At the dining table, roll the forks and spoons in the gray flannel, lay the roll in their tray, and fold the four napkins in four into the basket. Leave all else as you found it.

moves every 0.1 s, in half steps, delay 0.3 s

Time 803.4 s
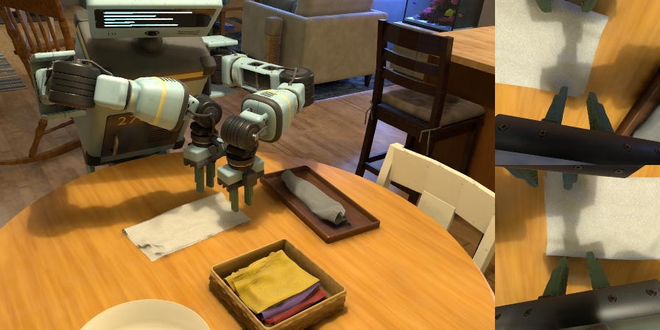C528 R480673532502600497438498422030e411594504 L504676516506599510578489562032e539614577

R520510512500514500500 L499504502
R511504505500508500500
L500502500
hold
R500500500
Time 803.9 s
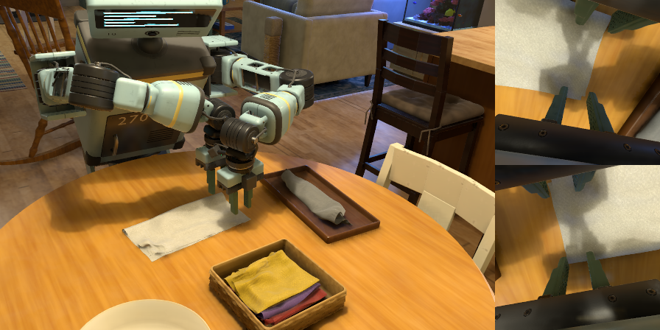C528 R488676536502600496422499437030e419596509 L504677516506599510578489562032e539615577

R500502500
R496506499 L500506500
R492510500 L500512500
R490516499 L500518500
R490522499 L500518500
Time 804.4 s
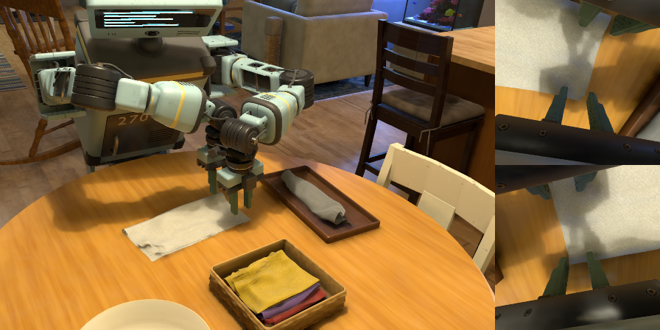C528 R488677537502600496422499438030e420596509 L504678516506599510578489562032e539615577

R494524498 L500518500
R498522499e504506501 L500516500
R500520500e506506502 L500512500e500500500
R500516500e504506501 L500508500
R500514500 L500504500
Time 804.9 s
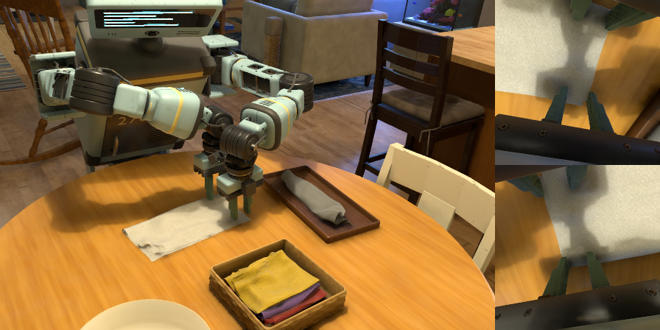C528 R486682536502600496422499438030e419599508 L504682516506599510578489562032e539617577

R500510500 L500506500
R500510500 L500504500
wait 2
L499504498
L495504496
L493504494
